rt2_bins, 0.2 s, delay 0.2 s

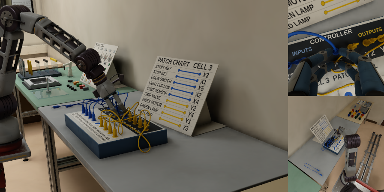R 759 -409 84, 43 -12 -89, -25 -97 1, 12, tips 19 -15 147, 18 14 146, -18 12 147, -18 -12 146. Base. Camera 219 -1824 510, 41 88 -23, 90 -43 -6

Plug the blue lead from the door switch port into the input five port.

0 128 128 129 128 128 128 225 128 128 128 128 128 128 128 128 128 128 129 128 128 128 128
